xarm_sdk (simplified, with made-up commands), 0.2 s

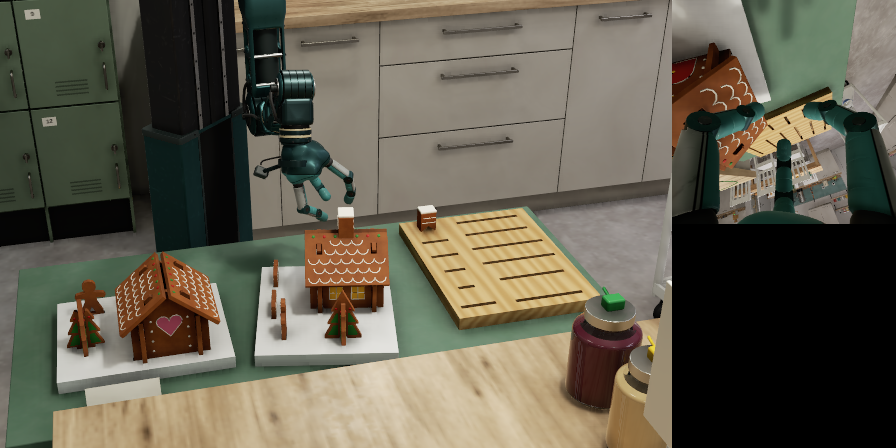R 311 -118 165, 26 41 -88, 5 90 43, 50, tips 0 -33 152, 29 17 153, -29 17 153. Base. Camera 1236 -1546 1030, -47 74 -47, 84 53 -1
arm.set_servo_cartesian([310.8, -117.7, 165.1, 153.7, 12.5, 170.9])
arm.set_gripper_position(286)
arm.move_thumb(0.0, -33.3, 152.3)
arm.move_index(28.7, 16.6, 152.6)
arm.move_middle(-28.6, 16.5, 152.6)
base.move(0.0, 0.0, 0.0)

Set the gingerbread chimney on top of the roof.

arm.set_servo_cartesian([333.8, -69.2, 160.1, 154.8, 10.8, 182.6])
arm.set_gripper_position(289)
arm.move_thumb(0.0, -33.6, 152.8)
arm.move_index(28.9, 16.9, 152.9)
arm.move_middle(-28.8, 16.9, 152.7)
base.move(0.2, 0.0, 0.0)
